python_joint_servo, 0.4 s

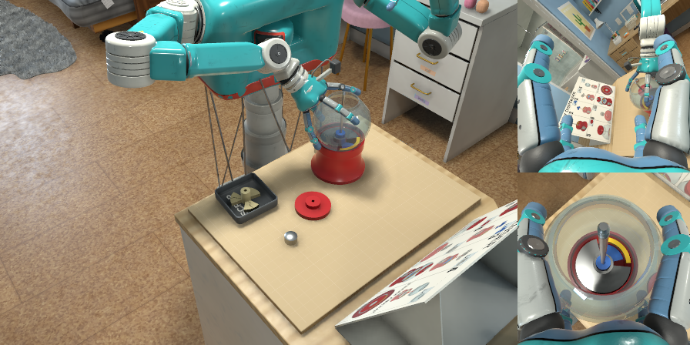R joints 97 65 -85 129 -115 44 7, 455 -80 155, 47 52 -71, 20 -85 -49, 126, tips 0 -79 120, 75 0 121, 0 77 121, -76 0 121. L joints 57 31 12 133 -95 80 -76, 375 118 410, 35 -93 -7, -94 -35 0, 126, tips 0 73 123, 73 0 123, 0 -73 123, -73 0 123. Torso joints 377. Camera 1170 -707 863, -64 37 -68, 53 85 -4
right.servo_j([1.690, 1.127, -1.477, 2.244, -2.012, 0.774, 0.117])
right.gripper.move(0.126)
right.move_thumb(0.000, -0.079, 0.120)
right.move_index(0.075, 0.000, 0.121)
right.move_middle(0.000, 0.077, 0.121)
right.move_ring(-0.076, 0.000, 0.121)
left.servo_j([0.993, 0.540, 0.206, 2.313, -1.666, 1.401, -1.331])
left.gripper.move(0.126)
left.move_thumb(0.000, 0.073, 0.123)
left.move_index(0.073, 0.000, 0.123)
left.move_middle(0.000, -0.073, 0.123)
left.move_ring(-0.073, 0.000, 0.123)
torso.move(0.377)

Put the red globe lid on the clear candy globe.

right.servo_j([1.713, 1.179, -1.462, 2.282, -1.960, 0.780, 0.095])
right.move_thumb(0.000, -0.078, 0.120)
right.move_index(0.078, 0.000, 0.121)
right.move_middle(0.000, 0.079, 0.120)
right.move_ring(-0.079, 0.000, 0.120)
